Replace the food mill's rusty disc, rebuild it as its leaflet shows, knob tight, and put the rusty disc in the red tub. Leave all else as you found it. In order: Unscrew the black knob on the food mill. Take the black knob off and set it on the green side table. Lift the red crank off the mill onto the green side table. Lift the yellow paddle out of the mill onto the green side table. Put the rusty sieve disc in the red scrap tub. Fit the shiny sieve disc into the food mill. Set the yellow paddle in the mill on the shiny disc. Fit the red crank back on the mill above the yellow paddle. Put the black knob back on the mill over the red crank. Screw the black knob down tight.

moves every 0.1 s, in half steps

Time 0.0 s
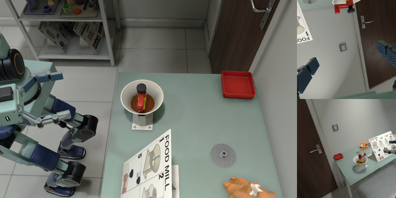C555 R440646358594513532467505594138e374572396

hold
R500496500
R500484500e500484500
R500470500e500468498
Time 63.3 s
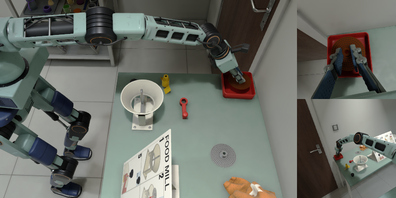C555 R589704418559581505508500400021e464624401

R500546500
R500534500
R500524500
R500520500
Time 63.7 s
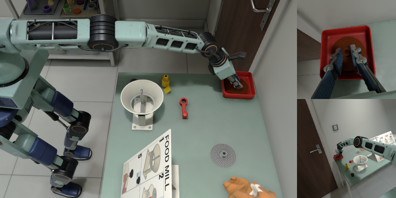C555 R589712418559580505508500400021e464630402

hold
R498504500
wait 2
R498502500
R500500500500500500519
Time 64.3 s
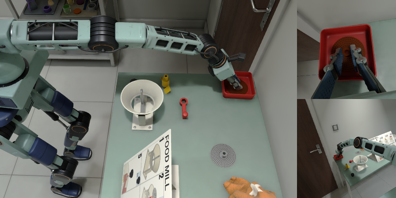C555 R589713418560580505508500400021e464631402

hold
hold
hold
hold
hold
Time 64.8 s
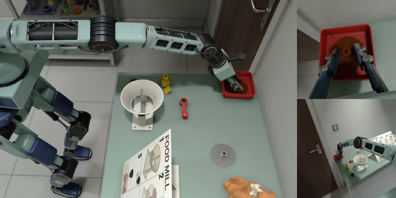C555 R589713418560580505508500400040e464631402

R498482500
R498460498
R499430494500502502500
R495416486
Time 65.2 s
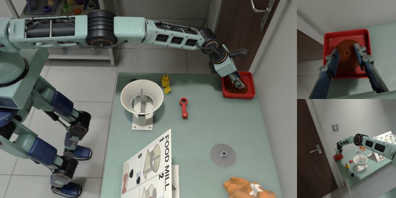C555 R589705417559580504507500400040e464624401

R484426456502506504500
R473452423501510508500
R467478403503512510500
R465496398503514512500e485474440
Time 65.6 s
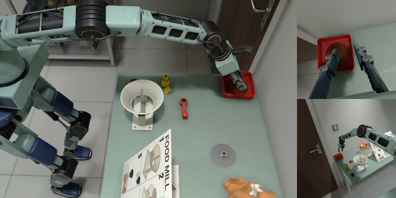C555 R584693403556583502501501400040e461610392

R465502396501514512500
R467502397501514510500
R467502397501514510500
R465504394501516510500
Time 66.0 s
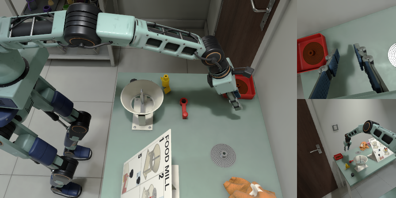C555 R576694380549587497490502401040e458606380

R465504398501516510500
R465504398499516510500
R467502397499516510500
R467506399499514510500
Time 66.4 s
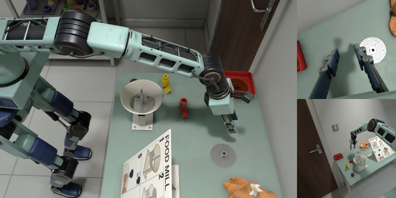C555 R569694358542590492478501403040e455605372

R472522411499512508500
R478538434499510506500
R489542465
R495536486
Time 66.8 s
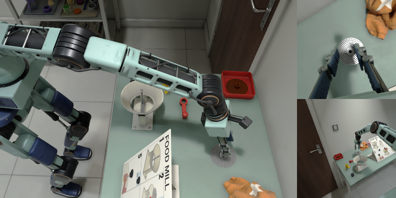C555 R564701343537592489471500404040e455611367

R500518498
hold
R502500502500502500500
hold
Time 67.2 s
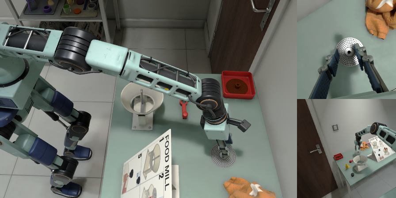C555 R564703342537592489470500404040e455612367

hold
R496512498
R494526495
R494538495
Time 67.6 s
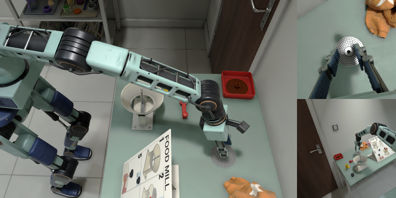C555 R563706342537592489470500405040e455613367

R494540497
R496536498
R500524498
R500512500
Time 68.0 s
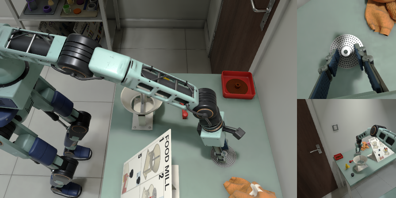C555 R562714342537592489470500405040e456617366

R500502502
hold
R500500500500500500460
R500500500
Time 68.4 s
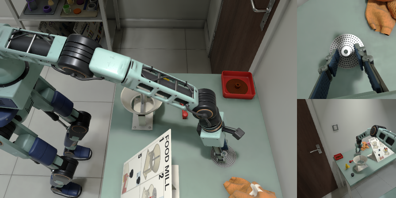C555 R562714342537592489470500405039e456617366

hold
hold
hold
hold
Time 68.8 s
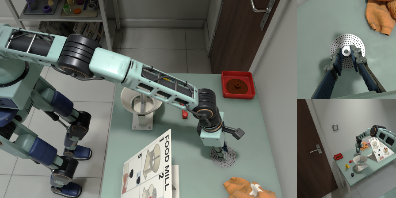C555 R562714342537592489470500405021e456617366

hold
hold
R500480500e495490491
R500458500
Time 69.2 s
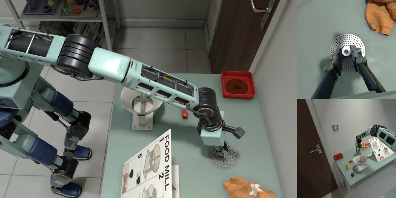C555 R562711342537592488470500405021e455616366

R500428498
R500410502
R500394502
R496392502
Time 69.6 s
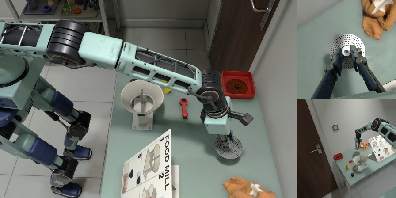C555 R562691342537592488470500405021e453606366

R483394509500498500500
R468404519500496500500
R447420535500496500500
R423444547500494502500
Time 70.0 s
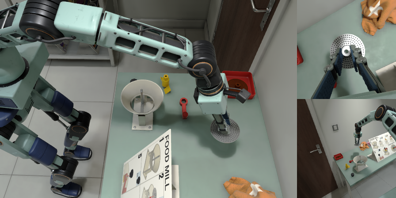C555 R554672348538592489473500404021e444587367

R409470554500494502500
R406488558502494502500e431418510
R404496560502494504500e435430512
R404498560502492504500
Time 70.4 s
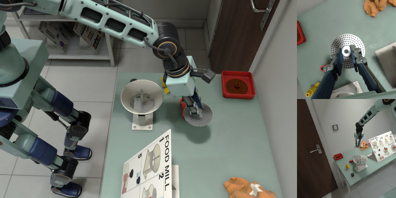C555 R534669360539592491477500403021e429568370

R406496558502492502500
R406498558500492502500
R406498560500492502500
R406498558502494502500
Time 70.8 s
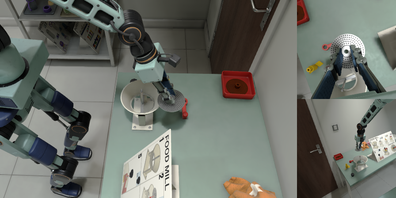C555 R513668374539592493483500401021e415555377

R407496556502494502500
R409498556500492502500
R415500553500494502500
R432506544502494502500
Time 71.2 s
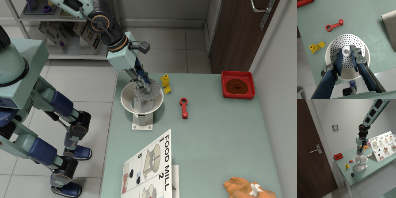C555 R494668385539592495488500401021e401547386

R461516527
R489524509
R502518500
hold
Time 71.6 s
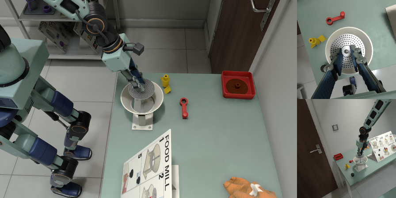C555 R491672387539592497489501401021e400546388

hold
hold
R500500500
R500504500
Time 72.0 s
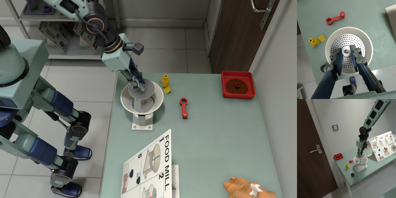C555 R491672387539592497489501401021e400546388

R502510502
R502514502
R500516502
R498514500
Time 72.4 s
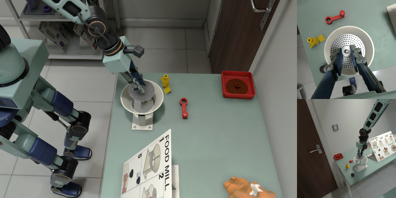C555 R491675388539592497489501401021e402547387

R500506500
hold
hold
hold
R500516500
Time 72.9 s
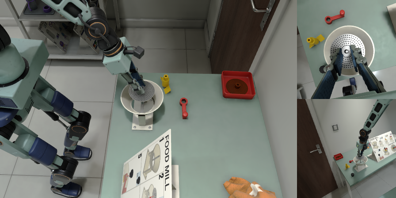C555 R491676388539592497489501401021e403547387

R500536500
R500556500
R500564500
R498560500
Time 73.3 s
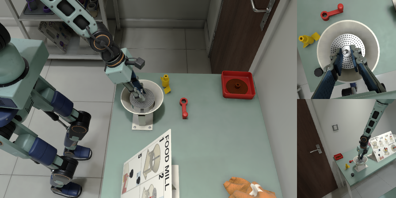C555 R491688388539592497489501401021e412551388

R498548500
R498534500
R500524500
R500512500
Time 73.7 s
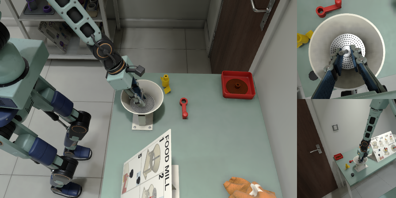C555 R491695388539592497489501401021e420554393

hold
hold
R500504500500502500519
hold
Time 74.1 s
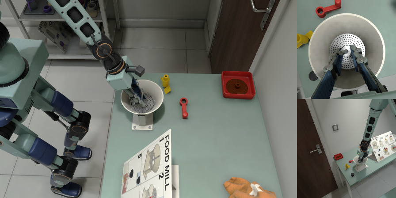C555 R491696388539592496489501401027e420554393

R500502500
hold
hold
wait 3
R500484500
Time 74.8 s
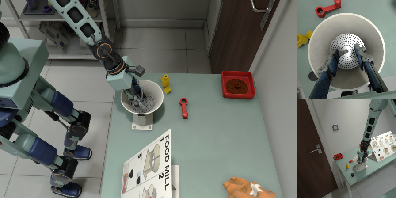C555 R491696388539592496489501401040e420555394

R500462500
R500436500e441476459
R500420502500498500500e427474459
R500406500
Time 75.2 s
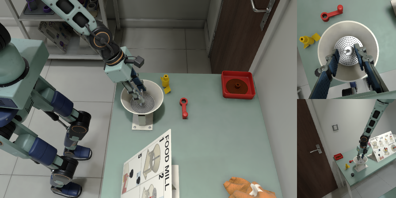C555 R491683388539592496489500401040e408550387

R505408510500498502500
R525436536500492504500
R546470564502484504503
R559496580502482504500
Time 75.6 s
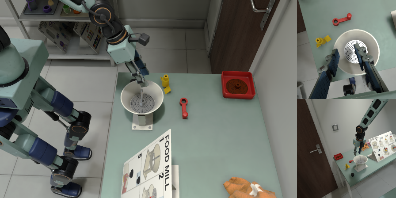C555 R496668395538593498495500400043e402548387

R561508584500482502500
R561514586500480502500
R559520582500480502500
R550542571500484500500
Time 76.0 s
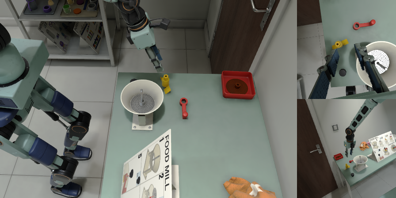C555 R510671413535594503509500400043e418554388

R539562556502488500503
R525576536502492500500e564542506
R513576513500496498500e547536508
R502560504
